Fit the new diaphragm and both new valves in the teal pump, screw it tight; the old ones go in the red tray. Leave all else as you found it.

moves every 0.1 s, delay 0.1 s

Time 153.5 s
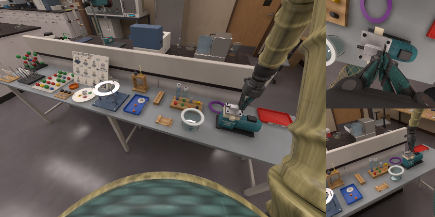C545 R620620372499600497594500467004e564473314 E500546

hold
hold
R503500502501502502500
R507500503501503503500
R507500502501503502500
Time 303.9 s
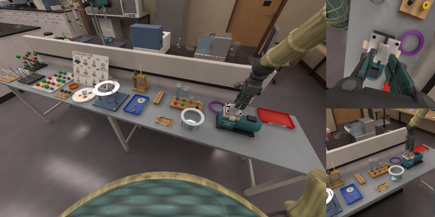C545 R618619375500600500533500595036e601470299 E500546

R495505502
R491511503
R491515503
R494515502
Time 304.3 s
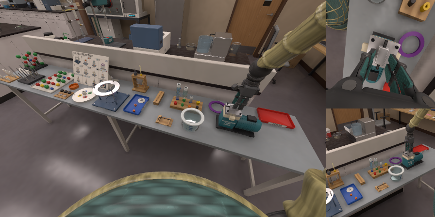C545 R616622376500600500533500595036e600471301 E500546

R497512501
R498508500
R499503500
hold
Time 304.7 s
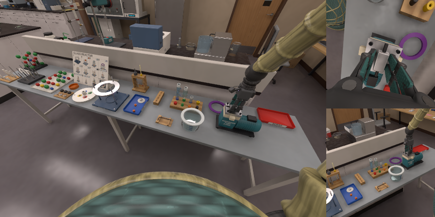C545 R615627376500600500533500594036e599473305 E500546

R500500500500500500479
hold
hold
hold
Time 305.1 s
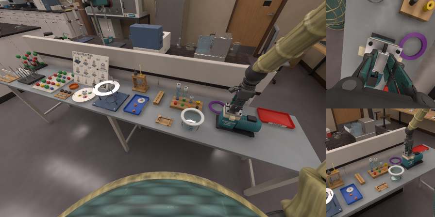C545 R615627376500600500533500594028e599474305 E500546

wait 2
R499498499
R499497500
R500495500
R500494500
R499494500
R499495500
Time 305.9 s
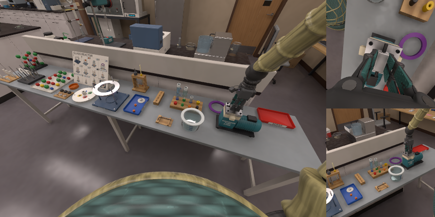C545 R615626376500600500533500594028e599473304 E500546

R499495500
R500495499e503498496
R500496499
R499496500
